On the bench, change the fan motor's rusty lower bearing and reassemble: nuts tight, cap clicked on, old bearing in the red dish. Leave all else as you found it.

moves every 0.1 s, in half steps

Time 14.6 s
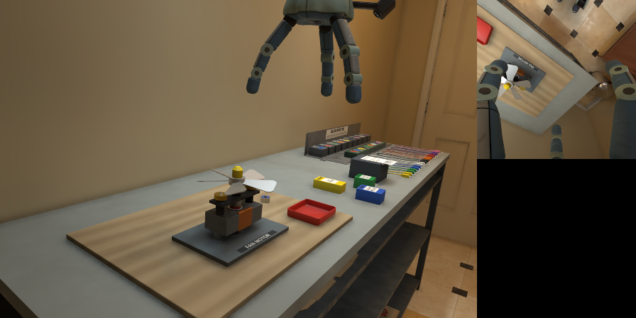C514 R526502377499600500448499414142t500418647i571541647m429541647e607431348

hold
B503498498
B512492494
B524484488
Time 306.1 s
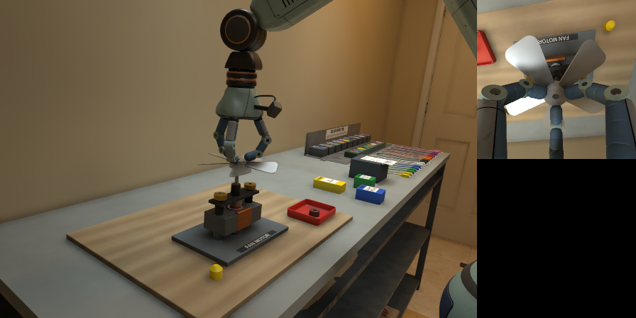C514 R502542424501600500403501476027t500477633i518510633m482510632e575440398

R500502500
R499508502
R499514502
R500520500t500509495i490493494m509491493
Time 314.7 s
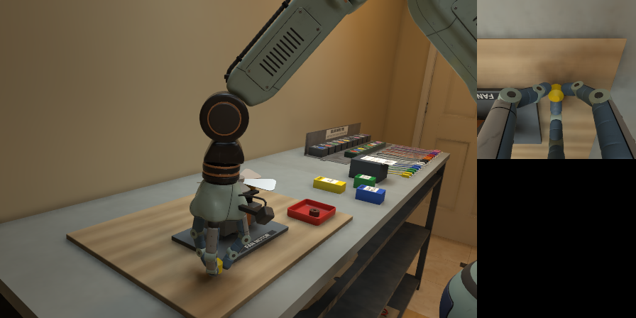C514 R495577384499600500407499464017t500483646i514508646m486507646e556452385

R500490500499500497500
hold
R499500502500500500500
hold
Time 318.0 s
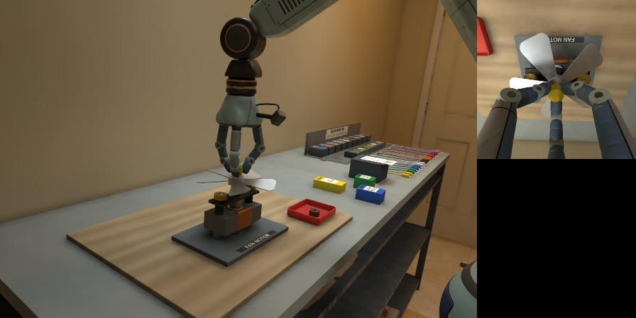C514 R502546424501600502407501463017t500483646i514508646m486508646e573441398

Rt500504498i495497498m505497498
Rt500498500i501501500m499501500
Rt500496500i503502500m497502500
hold
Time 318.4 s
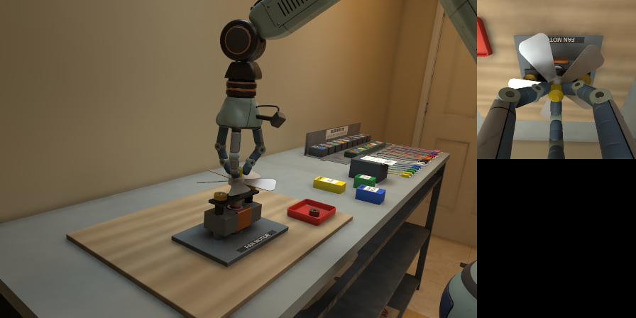C514 R502546424501600502407501463020t500481646i515509646m484508646e573441398

Rt500498500i502501500
R500498500m498501500
R500486500i502501500
R500472500m499501500
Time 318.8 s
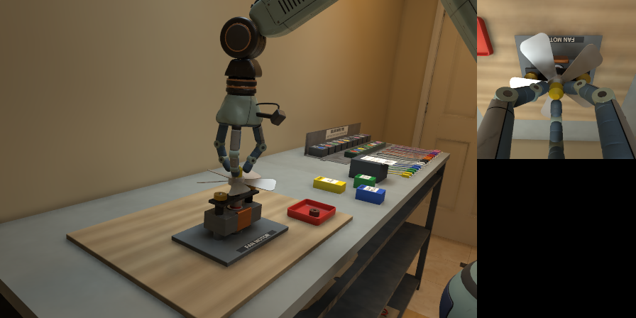C514 R502544424501600502407501463025t500479646i518510646m482510646e574441398

R500470500
R498478499
R498488499
R500496500
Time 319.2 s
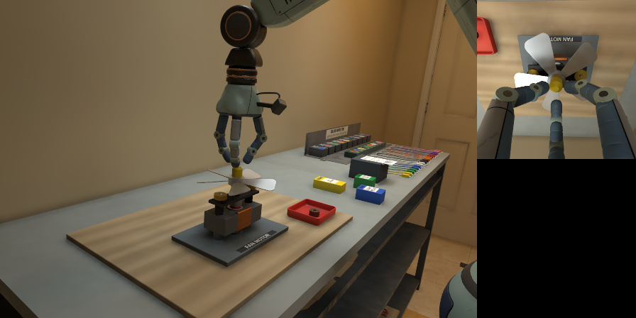C514 R502540424501600502407501463026t500479646i519511646m482510646e575440397

hold
Rt500504501i497498501m503498501
hold
Rt500504500i496498500m504498500
Rt500506500i495497500m505497500
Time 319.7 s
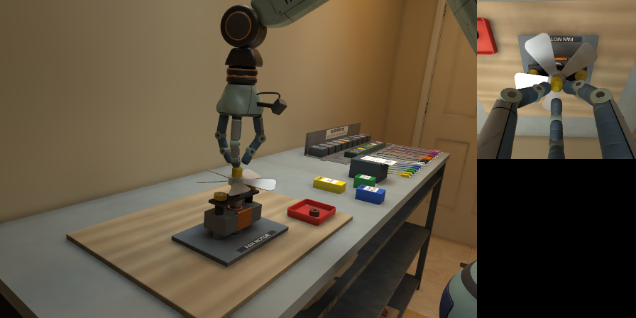C514 R502540424501600502407501463020t500483647i516509647m485509647e575439397

Rt500506500i495497500m505497500
Rt500505500i495497500m505497500
Rt500506500i495497500m505497500
Rt500506500i495497500m505497500
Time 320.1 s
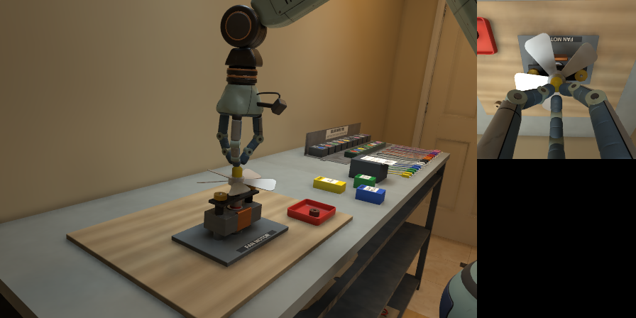C514 R502540424501600502407501463007t500489647i511506647m490506647e575439397

Rt500505500i495497500m505497500
Rt500505499i495497499m505497499
Rt500505497i494496496m507496496
R500504500t500506497i494496496
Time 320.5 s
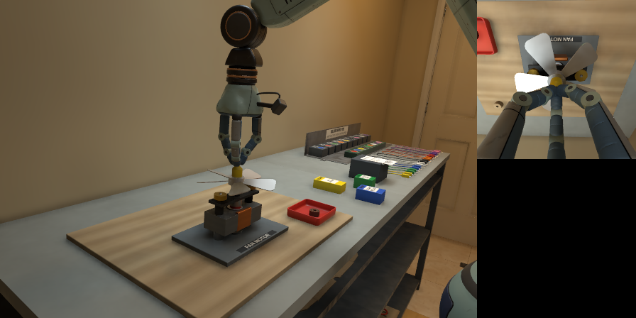C514 R502540424501600502407501463000t500493647i507504647m493504648e575439397

R500508500
R500512500t500505498
R500512500m506496497
R500516500t500507497i492495496m509495495
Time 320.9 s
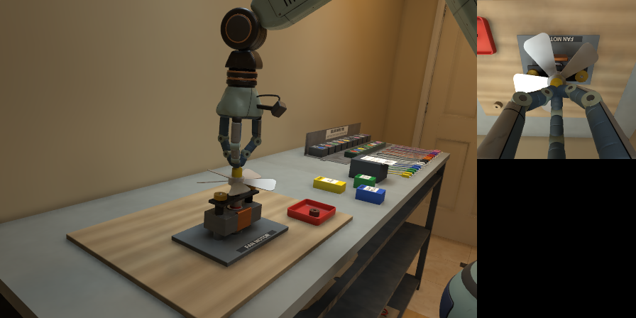C514 R502542424501600502407501463000t500494647i507504647m494504647e575440397

R500520500
R500522500
R500524500
R499518502
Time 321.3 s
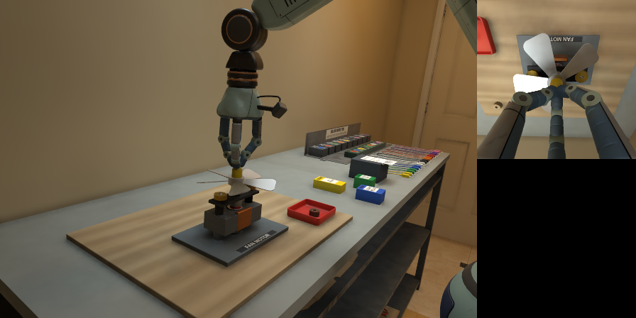C514 R502542424500600502407501463000t500494647i507505647m494504647e575440397

R499508502499500497500
R499502502
R500496500
hold
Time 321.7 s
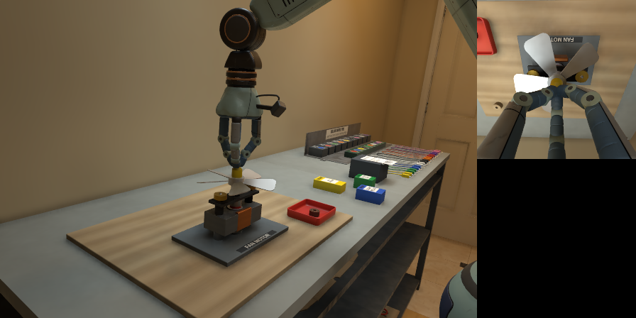C514 R502541424501600502407502463000t500494647i507504647m494504647e575440397

R500496500i491494495m509494495
Rt500508496i490494494m510493494
Rt500509495i489493493m511493493
hold
Rt500503497i495496495m506496495
Rt500492499i505502498m495502498
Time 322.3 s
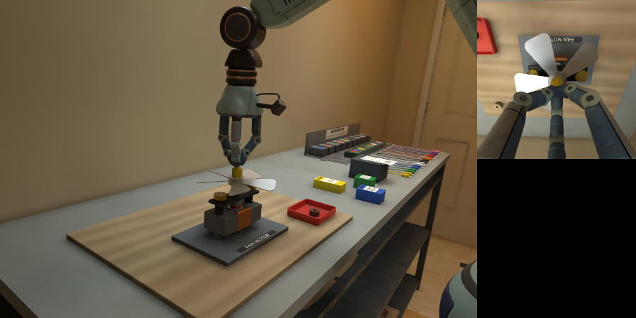C514 R502541424501600502407502463000t500494647i506504647m494504647e575440397

Rt500485500i512506500m488506500
Rt500486501i512507501m488507501
hold
Rt500496500
